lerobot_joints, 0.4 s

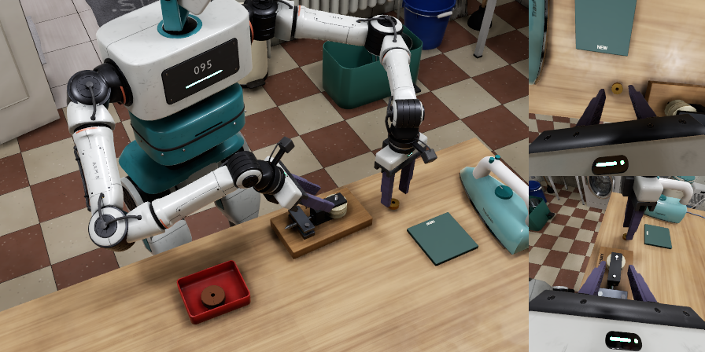R joints 58 23 -63 106 -109 64 -9, 449 97 968, 14 70 -70, 98 -19 0, 52. L joints 79 48 -82 87 -97 90 42, 515 282 906, 0 0 -100, 5 -100 0, 55. Torso joints 382. Base. Camera 1206 -596 2078, -57 41 -71, 61 79 -4
{"right_j1.pos": 58.1, "right_j2.pos": 23.5, "right_j3.pos": -62.8, "right_j4.pos": 105.7, "right_j5.pos": -109.4, "right_j6.pos": 64.1, "right_j7.pos": -8.8, "right_grip.pos": 41, "left_j1.pos": 79.1, "left_j2.pos": 47.6, "left_j3.pos": -81.6, "left_j4.pos": 87.3, "left_j5.pos": -97.3, "left_j6.pos": 90.0, "left_j7.pos": 42.0, "left_grip.pos": 43, "t1.pos": 382.2, "forward.pos": 0.0, "left.pos": 0.0, "turn_left.pos": 0.0}

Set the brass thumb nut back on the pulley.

{"right_j1.pos": 61.8, "right_j2.pos": 30.6, "right_j3.pos": -56.3, "right_j4.pos": 100.2, "right_j5.pos": -96.3, "right_j6.pos": 68.3, "right_j7.pos": -21.0, "right_grip.pos": 41, "left_j1.pos": 76.2, "left_j2.pos": 47.3, "left_j3.pos": -82.5, "left_j4.pos": 86.5, "left_j5.pos": -99.1, "left_j6.pos": 86.7, "left_j7.pos": 41.7, "left_grip.pos": 8, "t1.pos": 382.2, "forward.pos": -0.1, "left.pos": 0.0, "turn_left.pos": 0.0}
